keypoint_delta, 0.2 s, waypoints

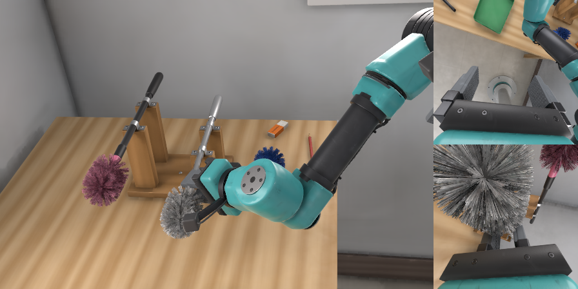R -103 653 777, -69 40 61, -44 -89 9, 25. L 259 431 559, -44 90 9, 6 -7 100, 94. Camera 1575, -6 59 81, 100 10 0

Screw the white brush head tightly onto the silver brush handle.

R482473502542540493523554496 L500500500
